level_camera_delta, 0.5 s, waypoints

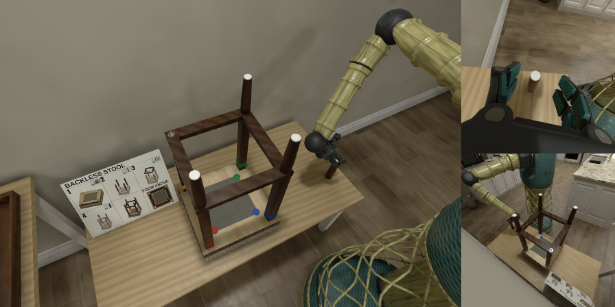R 508 963 704, 67 71 23, 27 6 -96, 73. Base. Camera 1181, 1 80 60, 100 -1 0

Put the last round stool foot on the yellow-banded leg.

R543604520493490498500 B500500500
